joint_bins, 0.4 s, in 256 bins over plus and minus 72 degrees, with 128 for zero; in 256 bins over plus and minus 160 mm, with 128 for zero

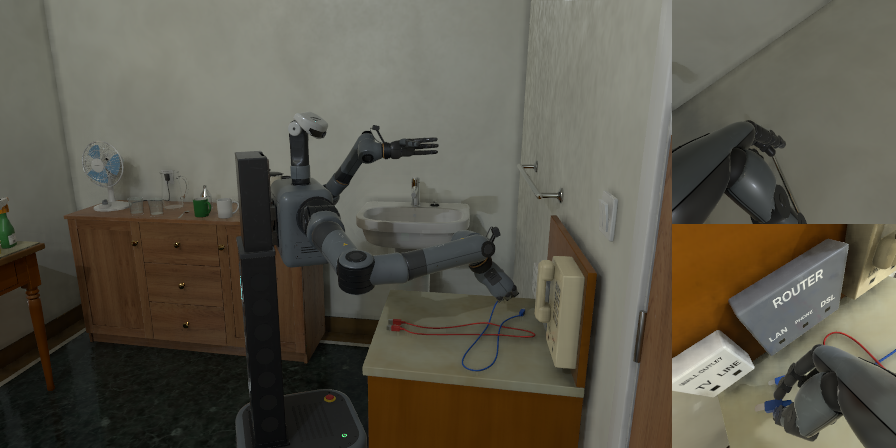R joints -1 78 5 99 -109 60 -75, 574 -412 67, 53 56 -64, 27 -82 -50, 0, tips 15 36 122, 24 57 124, 6 45 63, -14 43 56. L joints 38 62 6 129 -135 60 -49, 542 121 446, 58 -81 10, -81 -58 5, 96, tips 17 13 122, 29 -106 123, 6 -107 125, -18 -107 121. Torso joints 531. Base. Camera -222 -1670 661, 22 94 -26, 97 -23 -3

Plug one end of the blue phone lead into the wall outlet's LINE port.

129 122 133 125 141 135 151 0 128 128 128 128 128 128 128 128 128 128 128 128 128 128 128 128 128 128 128 255 128 128 128 128 128 128 128 128 128 128 128 128 128 128 128 128
